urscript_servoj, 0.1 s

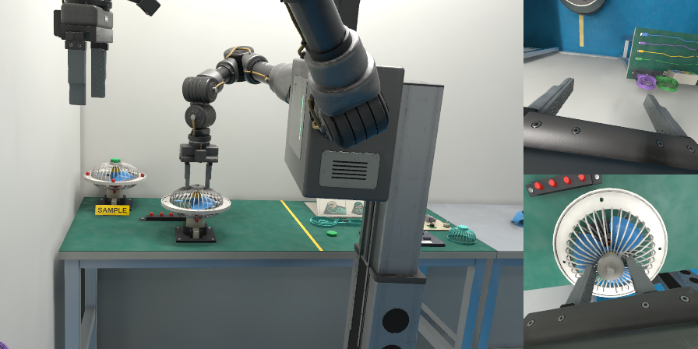R joints 112 64 -127 132 -71 -4 53, 364 -401 963, 0 0 -100, -98 -20 0, 50. L joints -30 147 39 89 -84 47 126, 497 392 1292, 0 0 -100, 0 100 0, 110. Torso joints 790. Base. Camera 300 1204 1368, -8 -97 -22, -100 6 7
servoj([1.9475, 1.1173, -2.2140, 2.3037, -1.2386, -0.0764, 0.9233]) # right
rq_move(140) # right
servoj([-0.5208, 2.5661, 0.6849, 1.5514, -1.4651, 0.8177, 2.1965]) # left
rq_move(0) # left
set_torso([0.790])
set_base([0.000, 0.000, 0.0000])

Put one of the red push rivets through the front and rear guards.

servoj([1.9895, 1.1169, -2.2318, 2.3137, -1.2442, -0.0536, 0.9301]) # right
servoj([-0.5215, 2.5621, 0.6869, 1.5571, -1.4626, 0.8138, 2.2016]) # left
set_torso([0.791])
